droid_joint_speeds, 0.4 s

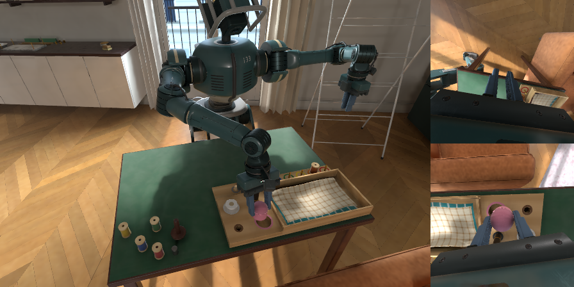R joints 96 10 -104 56 -86 71 35, 634 -63 93, 24 4 -97, 19 -98 1, 44. L joints 110 93 -91 119 98 -106 -62, 320 424 184, 1 1 -100, 100 1 1, 16. Torso joints 287. Base. Camera 1037 -274 666, -78 16 -61, 23 97 -3

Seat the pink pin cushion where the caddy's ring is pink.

[-0.10, -0.11, -0.01, -0.10, -0.03, -0.08, -0.01, 0.63, 0.00, 0.00, 0.00, 0.00, 0.00, 0.00, 0.00, 0.86, 0.000, 0.000, 0.000, 0.000]
